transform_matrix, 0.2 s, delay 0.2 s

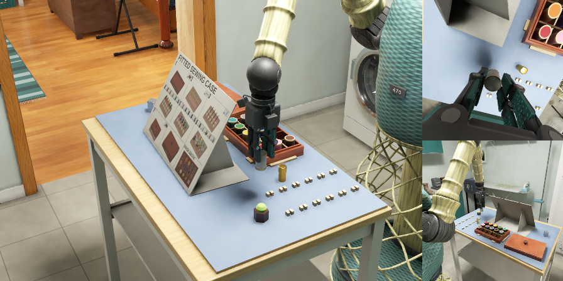R 712 -41 156, 1 -1 -100, -99 14 -1, 30. Base. Camera 1631 1027 1032, -49 -70 -51, -81 59 -3
matrix: -0.141 -0.990 0.007 0.712 -0.990 0.141 -0.009 -0.041 0.007 -0.008 -1.000 0.156; gripper: 0.030
base: 0.000 0.000 0.000

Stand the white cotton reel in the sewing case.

matrix: -0.141 -0.990 -0.001 0.627 -0.990 0.141 -0.007 -0.086 0.007 0.000 -1.000 0.150; gripper: 0.026
